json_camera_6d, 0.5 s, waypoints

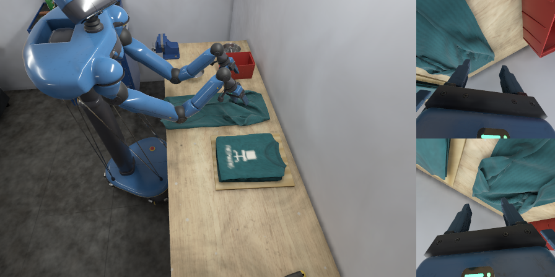R 186 -212 1320, 49 45 75, -69 -32 65, 67. L 157 -382 1441, 49 46 75, 50 -84 19, 67. Base. Camera 1991, 3 -58 -81
{"right": {"position": [0.186, -0.212, 1.320], "rotation": [-0.529, 0.833, -0.160, -0.694, -0.317, 0.647], "gripper": 0.067}, "left": {"position": [0.157, -0.382, 1.441], "rotation": [-0.714, -0.285, 0.639, 0.504, -0.843, 0.188], "gripper": 0.067}, "base": [0.000, 0.000, 0.000]}

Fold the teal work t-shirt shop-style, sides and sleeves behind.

{"right": {"position": [0.176, -0.214, 1.325], "rotation": [-0.213, 0.890, -0.404, -0.862, 0.024, 0.506], "gripper": 0.077}, "left": {"position": [0.150, -0.374, 1.439], "rotation": [-0.459, -0.600, 0.655, 0.762, -0.645, -0.056], "gripper": 0.077}, "base": [0.000, 0.000, 0.000]}
